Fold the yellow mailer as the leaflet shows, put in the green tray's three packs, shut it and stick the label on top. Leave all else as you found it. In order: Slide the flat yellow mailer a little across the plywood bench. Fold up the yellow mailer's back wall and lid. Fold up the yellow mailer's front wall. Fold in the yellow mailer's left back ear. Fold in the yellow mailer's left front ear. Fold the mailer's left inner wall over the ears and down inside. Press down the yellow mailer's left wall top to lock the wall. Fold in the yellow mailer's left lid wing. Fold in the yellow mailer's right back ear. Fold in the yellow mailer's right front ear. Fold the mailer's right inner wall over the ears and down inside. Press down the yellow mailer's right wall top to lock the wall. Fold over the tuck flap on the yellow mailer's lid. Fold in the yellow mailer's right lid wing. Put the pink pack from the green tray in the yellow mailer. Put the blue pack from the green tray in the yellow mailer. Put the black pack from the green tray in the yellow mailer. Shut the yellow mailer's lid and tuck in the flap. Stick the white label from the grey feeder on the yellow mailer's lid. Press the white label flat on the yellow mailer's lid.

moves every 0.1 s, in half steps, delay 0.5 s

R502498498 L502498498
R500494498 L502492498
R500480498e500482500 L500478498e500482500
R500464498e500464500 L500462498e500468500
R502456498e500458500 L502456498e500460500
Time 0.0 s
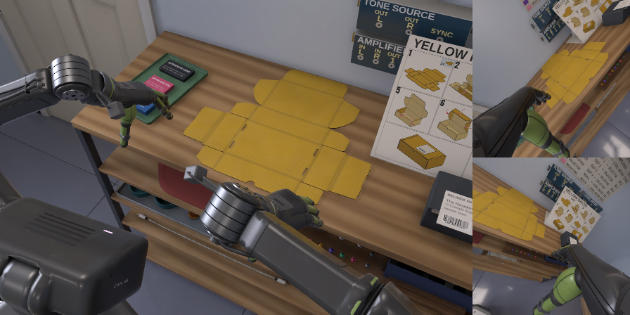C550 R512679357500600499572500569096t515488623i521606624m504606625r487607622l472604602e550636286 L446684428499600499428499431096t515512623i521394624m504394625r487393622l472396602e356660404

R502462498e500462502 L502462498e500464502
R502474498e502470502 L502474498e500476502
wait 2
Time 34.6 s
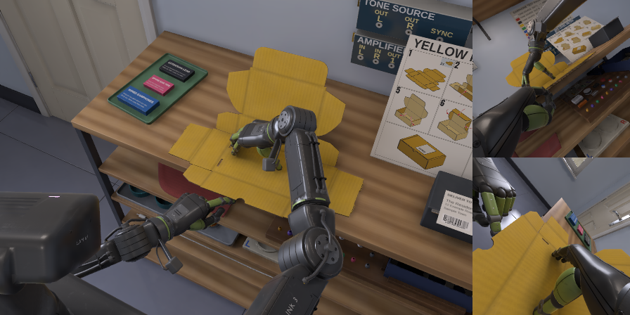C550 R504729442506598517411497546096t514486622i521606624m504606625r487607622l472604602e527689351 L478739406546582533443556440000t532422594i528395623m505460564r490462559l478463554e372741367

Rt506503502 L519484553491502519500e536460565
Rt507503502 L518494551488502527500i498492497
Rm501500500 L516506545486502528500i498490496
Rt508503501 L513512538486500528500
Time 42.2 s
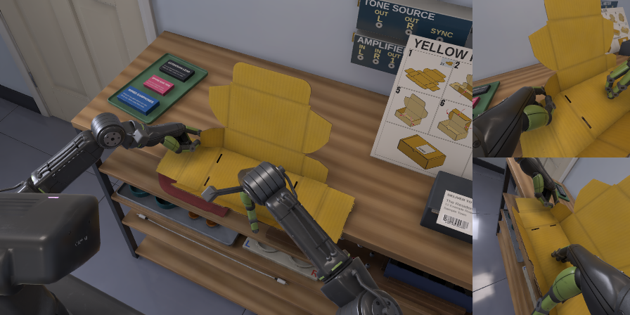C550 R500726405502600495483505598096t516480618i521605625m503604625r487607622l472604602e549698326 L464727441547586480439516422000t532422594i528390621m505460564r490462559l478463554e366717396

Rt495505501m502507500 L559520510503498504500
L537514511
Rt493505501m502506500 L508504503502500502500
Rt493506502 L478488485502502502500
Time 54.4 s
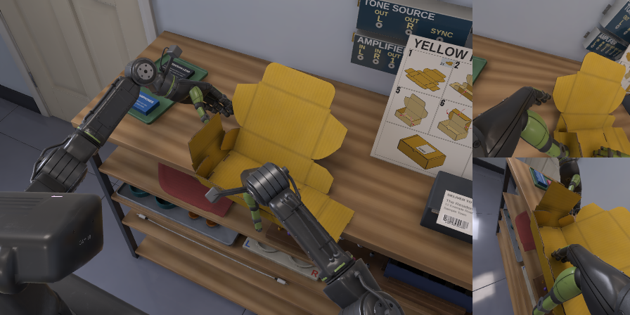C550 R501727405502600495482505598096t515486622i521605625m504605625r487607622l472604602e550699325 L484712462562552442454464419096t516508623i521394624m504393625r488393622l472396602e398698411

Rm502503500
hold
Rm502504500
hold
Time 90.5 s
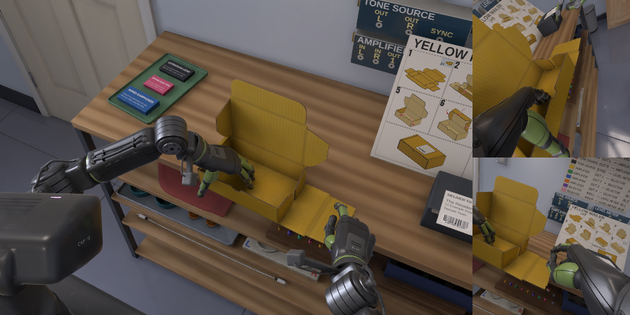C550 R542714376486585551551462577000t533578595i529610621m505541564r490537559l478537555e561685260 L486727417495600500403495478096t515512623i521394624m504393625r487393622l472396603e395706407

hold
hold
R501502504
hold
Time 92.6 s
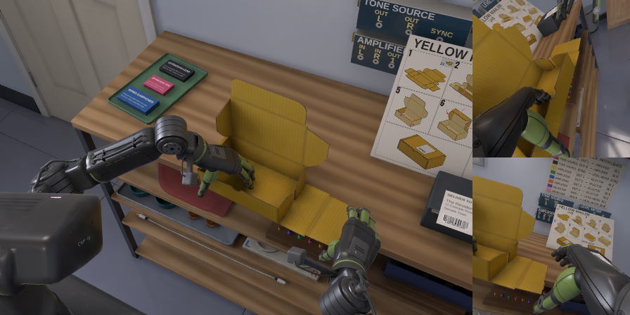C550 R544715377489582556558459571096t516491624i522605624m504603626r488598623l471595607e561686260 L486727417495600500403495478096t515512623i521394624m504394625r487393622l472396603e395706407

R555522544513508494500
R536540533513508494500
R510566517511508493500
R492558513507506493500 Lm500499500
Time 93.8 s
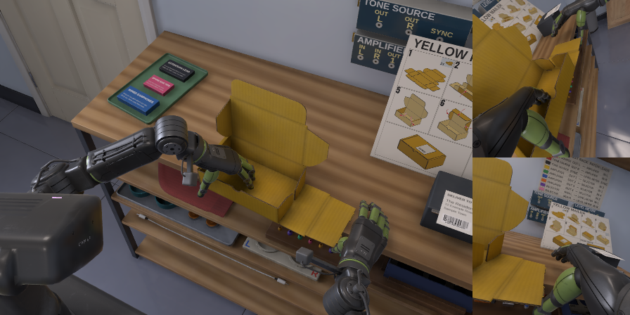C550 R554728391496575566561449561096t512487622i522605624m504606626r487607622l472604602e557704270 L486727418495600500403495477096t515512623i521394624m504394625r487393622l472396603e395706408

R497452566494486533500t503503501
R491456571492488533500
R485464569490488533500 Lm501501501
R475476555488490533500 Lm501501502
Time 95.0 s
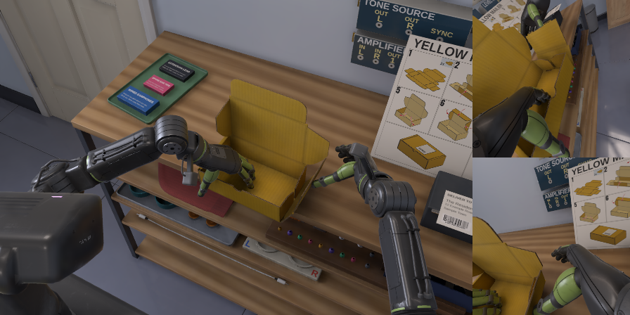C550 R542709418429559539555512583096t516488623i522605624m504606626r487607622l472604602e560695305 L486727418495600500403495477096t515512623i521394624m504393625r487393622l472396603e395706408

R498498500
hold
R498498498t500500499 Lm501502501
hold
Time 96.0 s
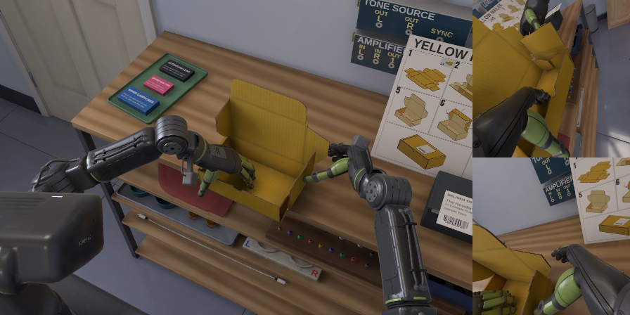C550 R539709419425555537554517583096t515488622i522605624m504606626r487607622l472604602e559696306 L486727418495600500403495477096t515512623i521394624m504393625r487393622l472396603e395706408

R498498498498504498500t501509503i499496502m500496500r500496500l500497502
R499496490493514493500t500508502 Lm500504502
R498494484489524490500t499507502i500492501m500496500r500495500e515474480
R496494481489528489500t499503500i500495500m500496500r500495500
R496494481490528487500t500502500i500496500m500490500r500495500l501493504
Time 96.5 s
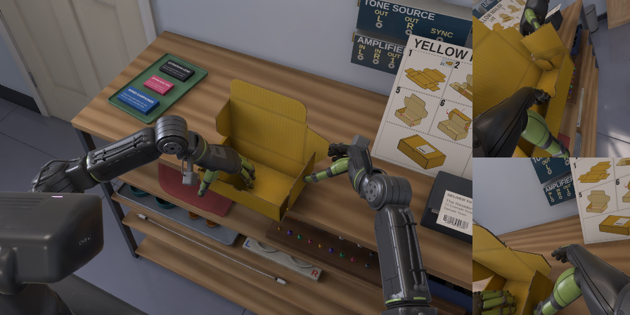C550 R539709419425555537554517583096t516489623i522605624m504606626r487607622l472604602e560696306 L486727418495600500403495477096t515512623i521394624m504393625r487393622l472396603e395706408

R494494483487528488500t500501499i500496500m500495500r500495500
R492492485487528490500t500501499i500495500m500495500r500495500l501493503 Lm501504502
R486494486487530492500t500502499m500495500r500495500l500498501
R481496487487530494500t501503500i500496500r500495500l500494502
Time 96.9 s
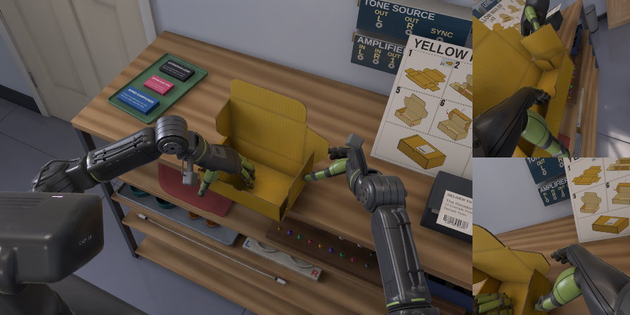C550 R540709417431560542562519576089t516497625i521600626m504602625r488602622l472602604e561693304 L486727418495600500403495477096t515512623i521394624m504393625r487393622l472396603e395706408

R480496487485530494500t501504500i500495500m500495500r500495500
R479494489485530494500t500505500m500495500r500495500l500493501 Lm501504501
R477496489484530496500t500504500i500496500m500495500r500495500
R477496491484530496500t500504500i500495500m500495500r500495500l500498500
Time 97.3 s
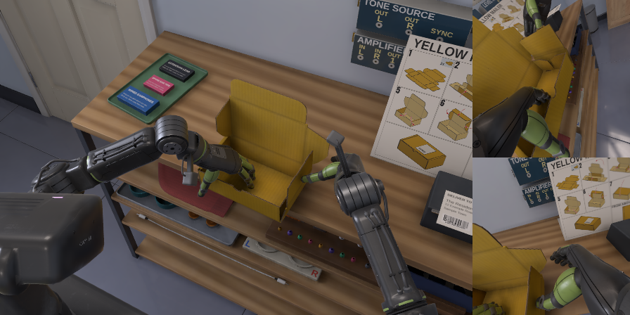C550 R539708413449570550580518557078t514501625i521593626m504594625r488595622l473594607e562689303 L486727418495600500403495477096t515512623i521394624m504393625r487393622l472396603e395706408

R474496495482528498500t500501500i500499500m500499500r500496500
R472494496482528500500t501512499i500494500m500497499
R470494498480526499500t502523497i500487499m500493499
R470496500480524499500t501497500i500499500m500499500e472476557
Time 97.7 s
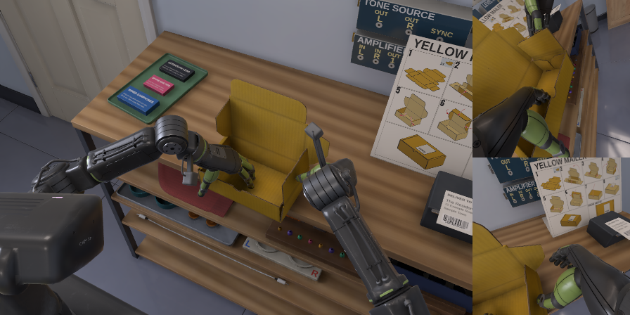C550 R536707410464577552592519534066t515506624i521588625m504587626r488589622l473587609e560688311 L486727418495600500403495477096t515512623i521394624m504393625r487393622l472396603e395706408

R465502507482516502500t501488501e473472551 Lm502504502
R462510513486508500500t500480501e474472545
R466522516488502498500t500483500i500502500e482474532
R472530514488498496500t500487500e485482524
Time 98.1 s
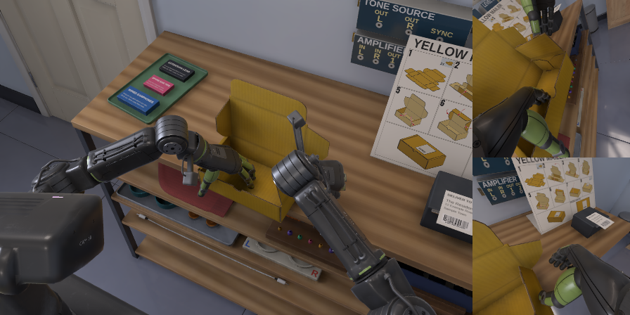C550 R532706409477584549597520510052t514516624i521583626m504583625r488584622l472586609e556685323 L486727418495600500403495477096t515512623i521394624m504393625r487393622l472396603e395706408

R480536512490498497500t500490500e483498522
R487536506492498497500t500495500 Lm501505502
R494534501495498495500t500498500
R500528500t499501500
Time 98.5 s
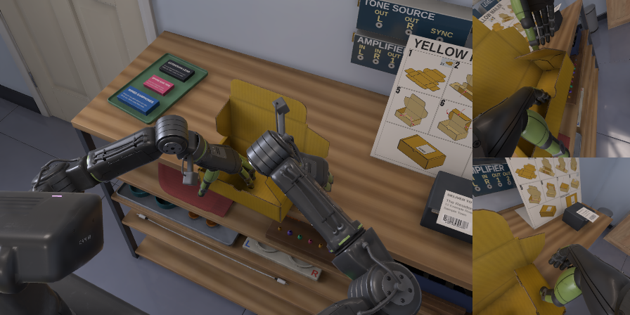C550 R526707410483589542598520498053t515515624i521583626m504583625r488584622l472586609e552680331 L486727418495600500403495477096t515512623i521394624m504393625r487393622l472396603e395706408

R500516498500500498500t499503500
Rt499505500
Rt499506500 Lm500506502
R500498500t499507501
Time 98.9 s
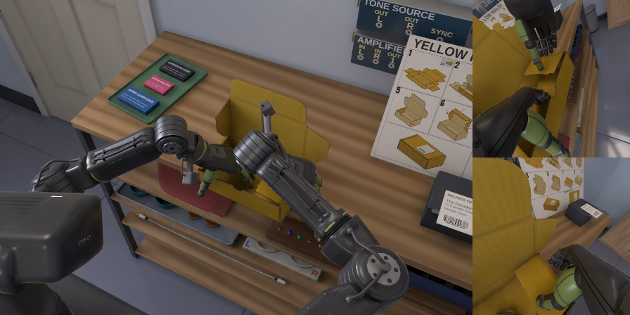C550 R522714413484592535598518497066t516503624i521583626m504583625r488584622l472586609e548679335 L486727418495600500403495477096t515512623i521394624m505393625r487393622l472396603e395706408

Rt499506501
R500500500500500498500t500507500i500496500m500496500r500496500l500496500
R498510500497500494500t500504500
R494520497495500489500t500509500i500495500m500495500r500495500l500495500
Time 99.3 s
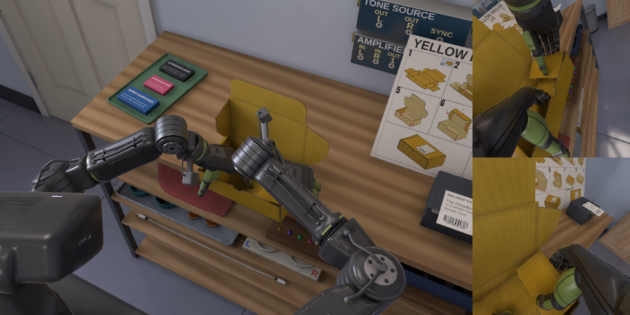C550 R522718412486593535599516498064t515504624i521583626m504583625r488584622l472586609e548681335 L486727418495600500403495477096t515512623i521394624m504393625r487393622l472396603e395706408

R496522497496500485500t500510500i500501500m500495500r500495500l500495500
R501520496496496485500t500505500i500497500m500499500r500495500l500495500 Lm501507502
R503516496497496490500i500496500
R505512495499498492500t500505499i500493499m500498499r500495500l500495500
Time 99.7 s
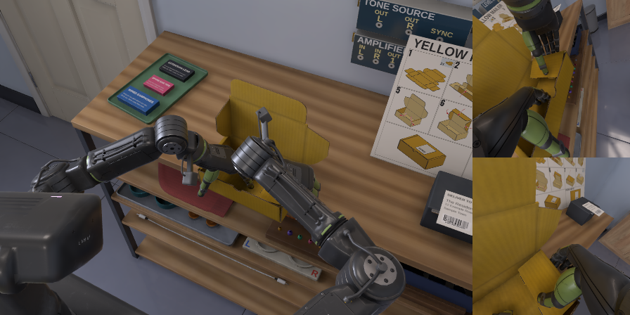C550 R522719413487593535599515498058t515508625i521582626m504581625r488582622l473584609e547681336 L486727418495600500403495477096t515512623i521394624m504393625r487393622l472396603e395706408

R505510495499498492500t500506499m500496499r500495500
R505508495499498492500t500506499i500496499l500496500
Rt500506499i500497500m500497500r500497500l500497500 Lm501507503
Rt500507499i500497500m500497500r500497500
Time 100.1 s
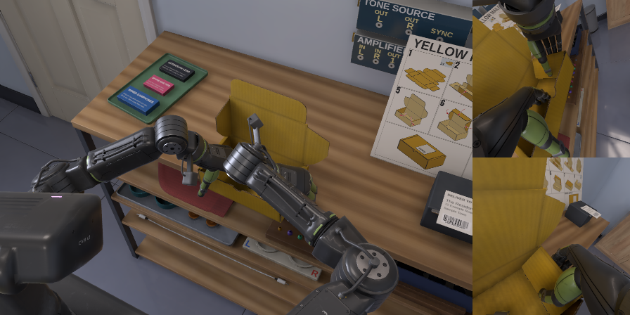C550 R522723412495595531600506499048t515515625i521580626m504577625r488576622l472578609e546682338 L486727418495600500403495477096t515512623i521394624m504393625r487393622l472396603e395706408

Rt500508499i500496500m500497500l500498500
Rt500509499i500495500m500497500r500498500l500498500
Rt500510499i500495500m500497500r500498500l500498500
Rt500511499i500493499m500496500r500497500l500497500
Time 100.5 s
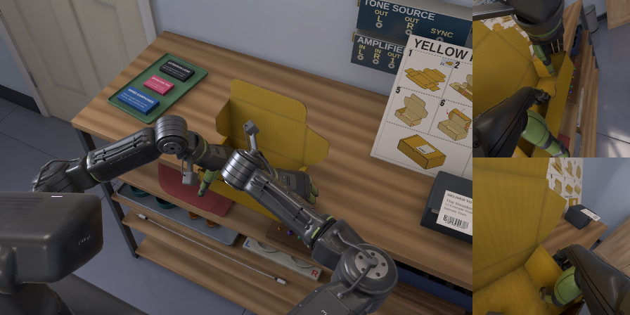C550 R523725411499595531600501500041t516517624i521574625m504574624r488571622l472573609e546683338 L486727418495600500403495477096t515512623i521394624m504393625r487393622l472396603e395706408

Rt500511498i500492498m500496499r500497500l500497500 Lm500507501
R500498498500500502500t500511498i500490498m500496500r500497500l500496500
R500494498501500508500t500511498i500489498m500496500r500497500
R501492496500498512500t500512497i500489498l500497500
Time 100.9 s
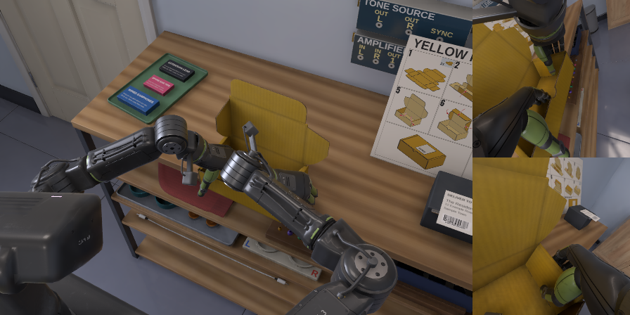C550 R523725411500595531600500500034t516522624i521571625m504570624r488568622l472570609e546683338 L486727418496600500403496477096t515512623i521394624m504393626r487393622l472396603e395706408

R501490494500498512500t500513496i500487497m500496499r500497500l500497500
R501490494500500512500t499514496i500485496m500496499r500497500
R501488494500500512500t499515496m500496499l500498500e512492487
R503488496501498508500t498516496i499484496
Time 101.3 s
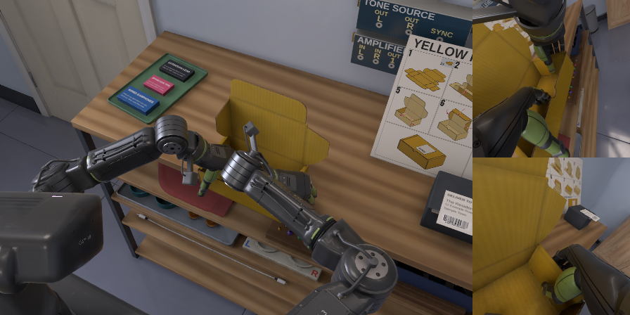C550 R523725411499595531600502500025t516527623i521569625m504566624r488564622l472566609e546683337 L486727418495600500403495477096t515512623i521394624m504394625r487393622l472396603e395706408

Rt498517495i499483496m500497500r500498500l500498500
Rt498518494i499483495m500497499 Lm500505502
R498496498500500500500t498521493i500481494m500496499r500497500l501497500
Rt498522492i500480494m500495499
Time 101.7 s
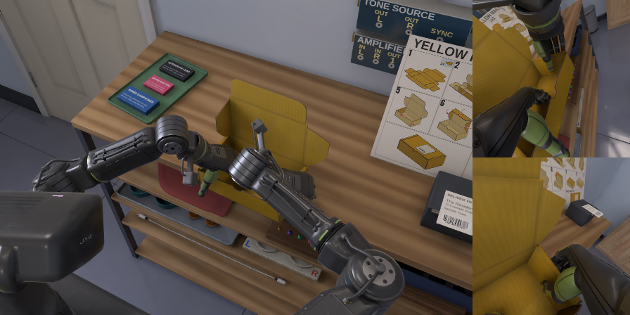C550 R523724410489595531599511500020t518529623i521568625m504561623r488561622l472563609e549682334 L486727418495600500403495478096t515512623i521394624m504394625r487393622l472396603e395706408

Rt498523492
Rt498525491i499479493m500494498r500499500l500499500
R500494500499498504500
R500492500501498508500t498527489i499478492
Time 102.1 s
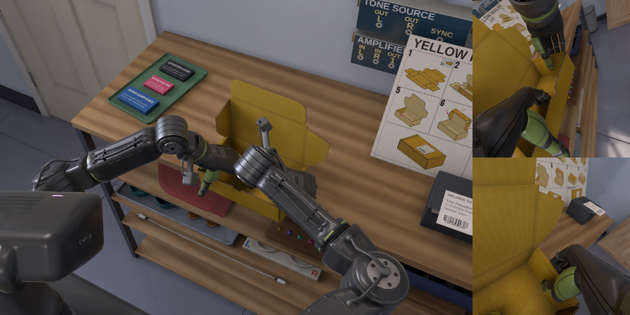C550 R523723410487594531599514500017t518530624i520566626m504559624r488559622l472561609e549682334 L486727418495600500403495478096t515512623i521394624m504394625r487393622l472396603e395706408

R500492498501498508500
Rt498528488i500477492m501493497
Rt498529487i501476491 Lm500504502
hold
Rt498531486i500475490m501491496
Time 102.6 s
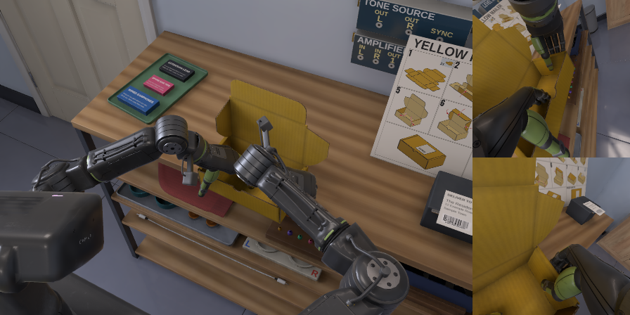C550 R523723410486594530599515500017t518531624i520566626m504559624r488557622l473559609e549682334 L486727418495600500403495478096t515512623i521394624m504394625r487393622l472396603e395706407

hold
Lm500504502
R498492500502498502500
R500490500501498508500t497532486i499474490
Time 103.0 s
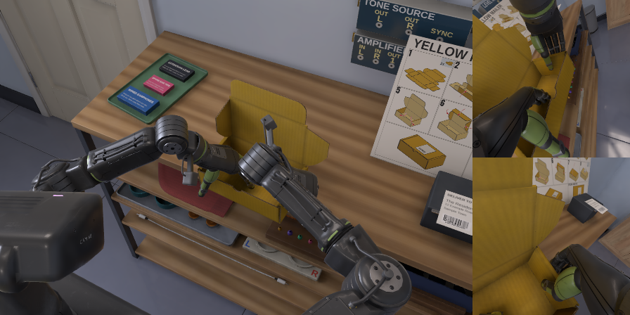C550 R523723410483594530598518500016t518531624i520566626m504559625r488557622l473559609e550682333 L486727418495600500403495478096t515512623i521394624m504394625r487393622l472396603e395706408

R500488498501498510500 Lm500503502
R498490498
Rt498529486m500490495
Rt500528487i503473489m500486494r500496500l500496500
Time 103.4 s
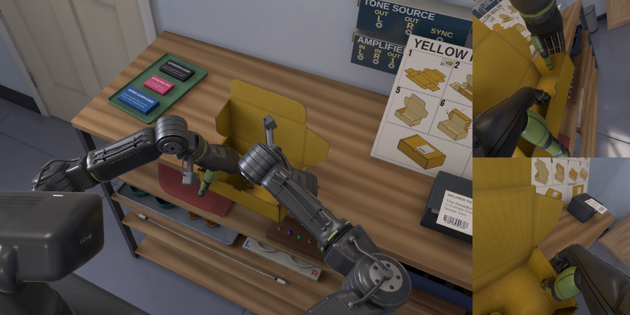C550 R523723410483594530598518500016t518531624i521566626m504559625r488557622l473559609e550682333 L486727418495600500403495478096t515512623i521394624m504394625r487393622l472396603e395706407

hold
Lm500502501
hold
R496496499501498494500 Lm500501501
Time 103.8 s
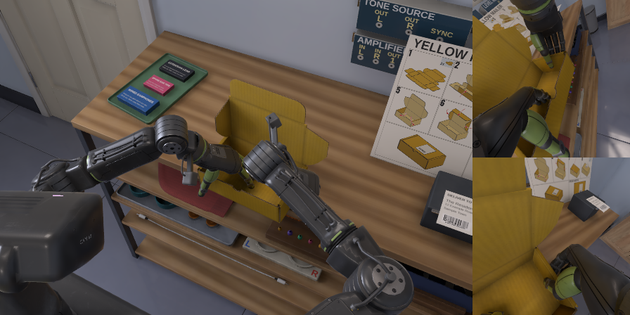C550 R523722410479593530597522500007t515538622i517562625m504558624r488557622l473559609e550682332 L486727418495600500403496478096t515512623i521394624m504395626r487393622l472396603e395706408

R494502499503498480500
R494508497502498470500
R492514497500498468500t498526488m502491495
R496514499499498476500t496519492i502481493m502495497
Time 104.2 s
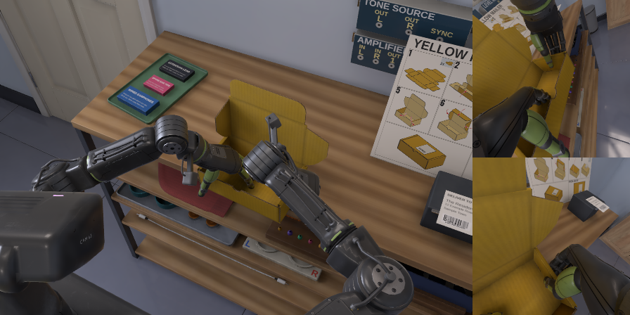C550 R524722410479593530598522499006t516538623i518562625m503556624r488553622l472555609e550682332 L486727418495600500403495478096t515512623i521394624m504395625r487393622l472396603e395706408

R500512500499498492500t493511496i502485495m501497499
R504508501499500504500t496506498i500492497m500498499
R506506503499500506500t499500500i498499500m499500500
R506504503499498506500t500499499i498502499m499502500r500502500l500502500
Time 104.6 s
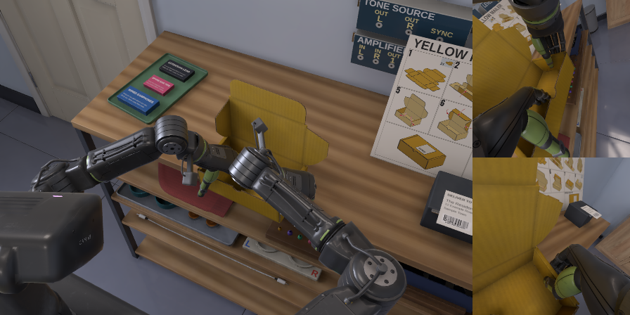C550 R524723410495595531600505500004t517538622i519561625m503554623r488553622l472555609e548682335 L486727418495600500403495478096t515512623i521394624m504394625r487393622l472396603e395706408

R506504503499498506500t500497500i499504500m499505501r500505500l500505500 Lm501502501
R506488501499498506500t499493500i500507500m500510501r500511500l500511500
R506458501497494508500t498491501i501507500m500511501e509474495 Lm501502502
R504440503495486509500i502502500m501508501r500509500l500508500e508462497
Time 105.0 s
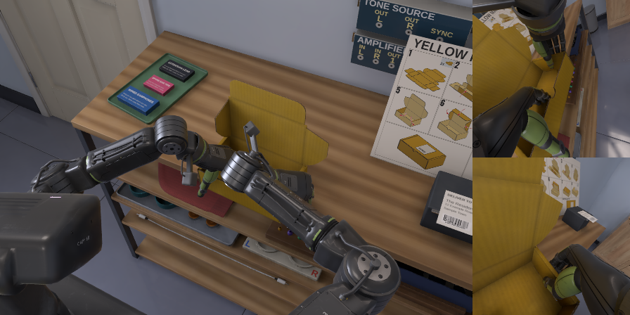C550 R524723410500595531600500500006t517536623i519561625m504553623r488553622l472555609e547682337 L486727418495600500403495477096t515512623i521394624m504393625r487393622l472396603e395706407

R502442502491478509500t499497501r500506500l500506500e511466491
R499458504489474507500m500502501e507474495
R495476505490472503500m500501501
R489490505488470500500
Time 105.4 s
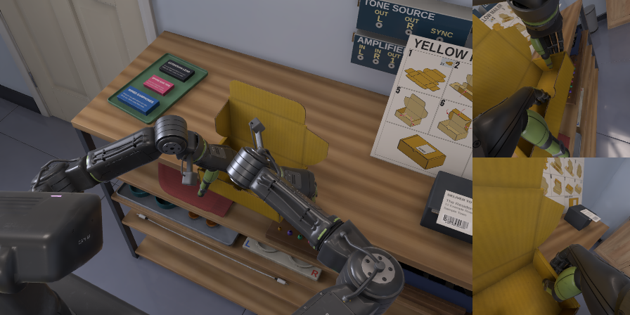C550 R525719411494595530600506502021t516530623i519568625m503563624r488562622l472564609e548679335 L486727418495600500403495478096t515512623i521394624m504394625r487393622l472396603e395706407

R489494505488470500500 Lm500502501
R489496505488470500500
R489494505488470500500
R489492505488470500500
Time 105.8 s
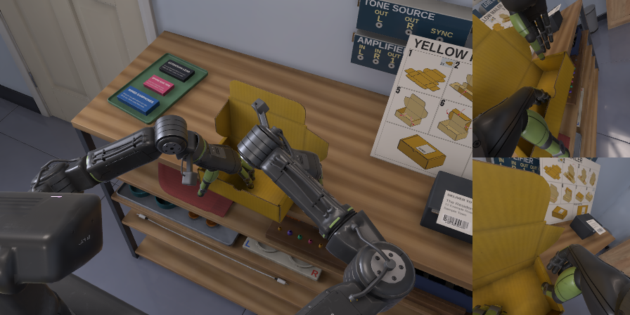C550 R524710411485596522598511518026t515526624i520568625m504567625r488568622l472569609e550674334 L486727418495600500403495477096t515512623i521394624m504394626r487393622l472396603e395706408

R487494504488470498500
R492502503492478499500
R496514499
R500522498
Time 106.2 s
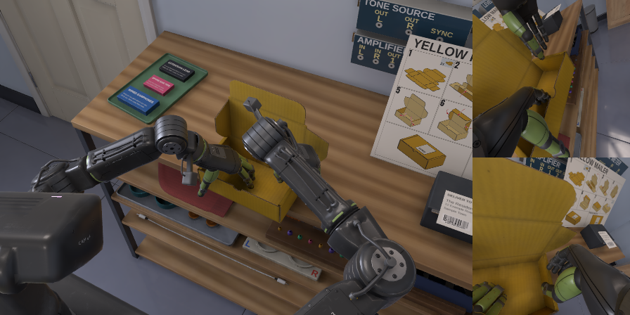C550 R522709412481598509591514539026t515526624i520567625m504567625r488568622l472570609e550672334 L486727418495600500403495477096t515512623i521394624m504394625r487393622l472396603e395706408

R500522500500500500500
R500522500
R498528498m500503502e503508496
R497528496m500505503
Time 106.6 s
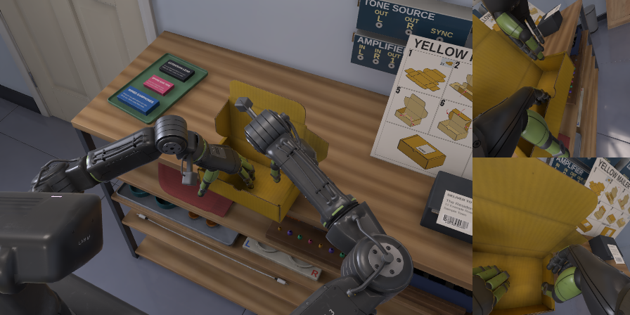C550 R520710412481598498582517554026t515526624i520567625m504567625r488568622l472570609e549672336 L486727418495600500403495478096t515512623i521394624m504394625r487393622l472396603e395706408

hold
R495524495m499507505
Rm499508505
Rm499509506
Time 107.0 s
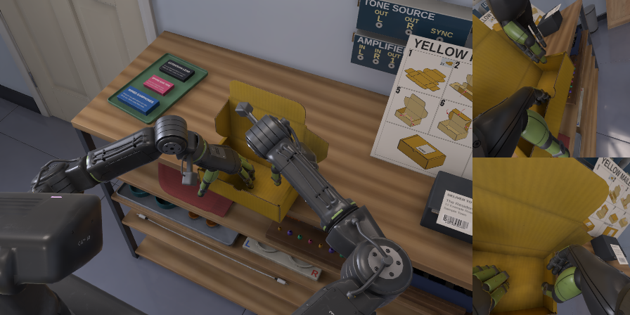C550 R520712413482598499583516554024t515526624i520567625m504563622r488568622l472570609e549673335 L486727418495600500403495477096t515512623i521394624m504393625r487393622l472396603e395706408

Rm499510507
Rm499511507
Rm500512508
R497528494m500514508
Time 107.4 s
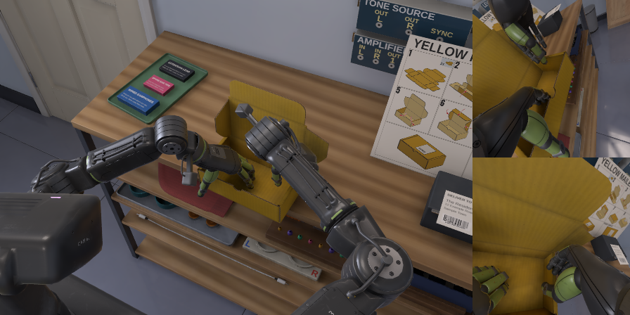C550 R520713413482598499583515554023t515526624i520567625m504562621r488568622l472570609e549673335 L486727418495600500403495477096t515512623i521394624m504393625r487393622l472396603e395706408

R497532494m500515508
R497534496m499517509
R495538495
Rm499518509 Lm501504501
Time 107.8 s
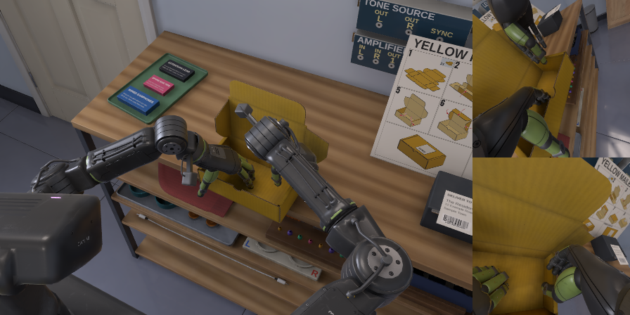C550 R520713413482598499583515554023t515526624i520567625m504562621r488568622l472570609e549673335 L486727418495600500403495477096t515512623i521394624m504393625r487393622l472396603e395706408

R495538493m499520509
hold
Rm499521509 Lm501504502
R495532493
R491508495m499522509 Lm501505502
R489480494497502506500
R503466494m500519506
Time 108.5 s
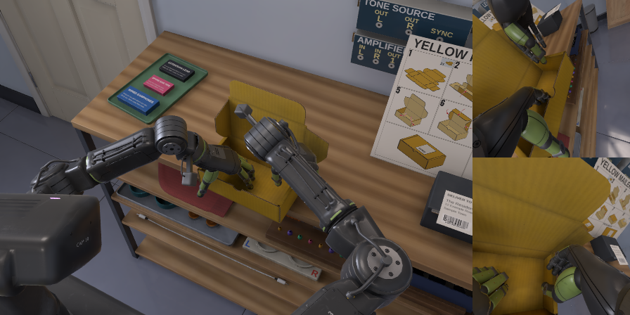C550 R520713413483599500583514554023t515526624i520567625m504562622r488568622l472570609e549673335 L486727418495600500403495477096t515512623i521394624m504393625r487393622l472396603e395706408

R517456492502500502500t500499500i501501500m500513502r500501500l500501500 Lm501505502
R511442491512492498500m500493498
R497434496523482495500i500501500m500487496e522474471
R488432498527478493500m500487496
R488432500529478492500m501492497
